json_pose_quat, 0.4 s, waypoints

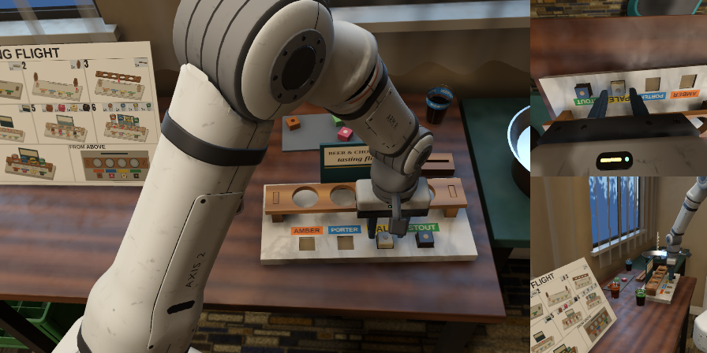R 501 -160 55, 0 0 -100, -44 90 0, 38. Base. Camera 31 -256 789, 52 37 -77, 47 -88 -10
{"arm": {"position": [0.501, -0.160, 0.055], "rotation": [0.002, 0.228, -0.974, -0.001], "gripper": 0.038}, "base": [0.000, 0.000, 0.000]}

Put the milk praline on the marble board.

{"arm": {"position": [0.544, -0.087, 0.167], "rotation": [0.001, 0.260, -0.966, 0.001]}}
